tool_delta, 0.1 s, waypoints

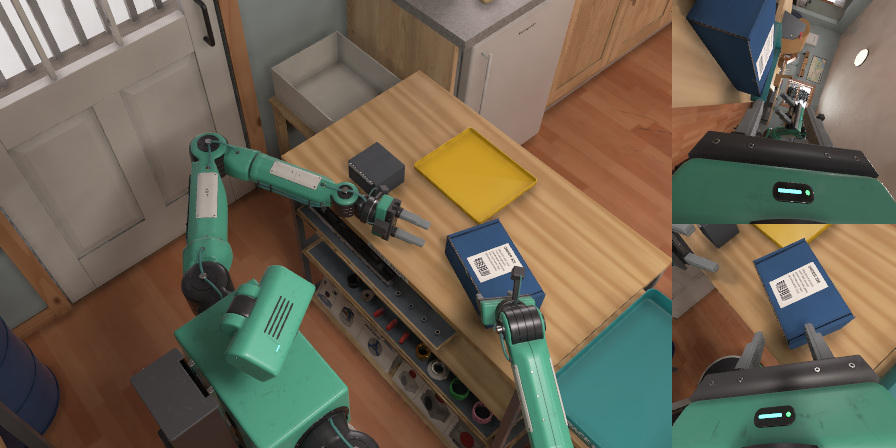R 296 1384 768, -6 71 70, 100 0 8, 60. L 144 1382 949, 89 9 -45, 13 -99 5, 60. Base. Camera 2404, -4 81 58, 100 5 0

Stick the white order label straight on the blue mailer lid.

R488496470502500500500 L500500500500501500500 B500500500
